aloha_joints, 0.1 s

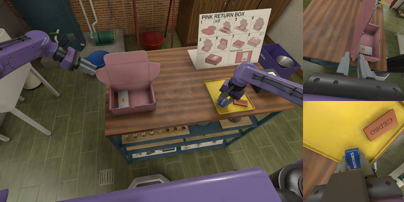R joints 78 77 82 96 -71 -83 92, 468 -443 855, 0 0 -100, -74 -68 0, 35. L joints 106 26 38 50 25 -86 110, 641 188 999, -6 -71 -71, -99 -2 10, 24. Torso joints 787. Base. Head -9 57. Camera 120 -11 1489, 53 -8 -84, -15 -99 0
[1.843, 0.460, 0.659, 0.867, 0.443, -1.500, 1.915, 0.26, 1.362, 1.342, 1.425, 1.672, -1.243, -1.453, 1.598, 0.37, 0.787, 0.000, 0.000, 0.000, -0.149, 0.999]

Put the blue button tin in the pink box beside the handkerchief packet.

[1.840, 0.458, 0.660, 0.861, 0.445, -1.505, 1.917, 0.26, 1.420, 1.327, 1.514, 1.756, -1.154, -1.647, 1.666, 0.27, 0.786, 0.000, 0.000, 0.000, -0.148, 0.999]
